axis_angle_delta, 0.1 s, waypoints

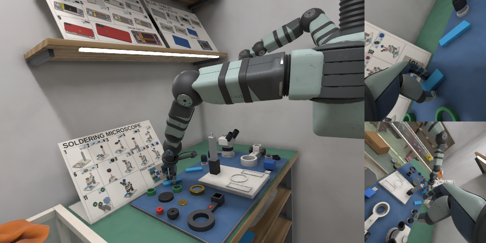R 471 -235 345, 0 0 -100, 9 100 0, 27, tips 13 12 104, 13 66 105, 5 36 62, -8 34 55. L 634 117 28, -1 0 -100, -90 43 0, 40, tips 13 -13 104, 20 -65 105, 5 -66 105, -9 -34 56. Base. Camera 41 677 420, 65 -74 -18, -76 -65 -11

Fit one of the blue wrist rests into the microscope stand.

right position: 0.0 0.0 0.0; gripper: 2.8; thumb: -0.1 -0.1 0.0; index: -0.1 0.0 0.0; middle: 0.0 0.0 0.0; ring: 0.0 0.0 0.0
left position: 0.0 0.0 0.1; gripper: 3.7; thumb: 0.0 -0.2 0.0; index: 0.0 0.0 0.0; middle: 0.0 0.2 0.0; ring: 0.1 0.0 0.0
base: 0.0 0.0 0.0
